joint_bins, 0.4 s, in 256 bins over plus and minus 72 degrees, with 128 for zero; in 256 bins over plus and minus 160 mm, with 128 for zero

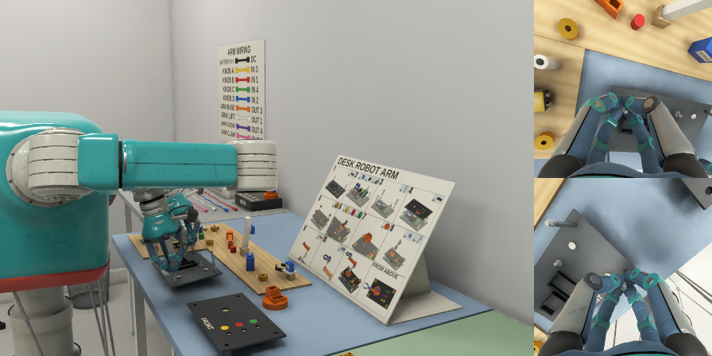R joints 87 25 -85 132 -108 95 126, 272 -70 51, 22 -11 -97, -97 1 -22, 0, tips 0 -6 122, 9 0 123, 0 6 122, -4 0 122. L joints 60 42 -65 134 -130 92 66, 366 99 49, 35 -18 -92, 79 -47 39, 0, tips 0 6 123, 6 0 123, 0 -7 122, -7 0 122. Torso joints 377. Base. Camera 5 -1112 450, 42 89 -19, 90 -43 -1

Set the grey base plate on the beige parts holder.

127 128 127 128 127 128 128 0 128 127 129 128 129 128 128 128 128 128 128 128 127 128 128 128 127 127 128 0 128 128 128 128 128 128 128 128 128 128 128 128 128 128 128 128
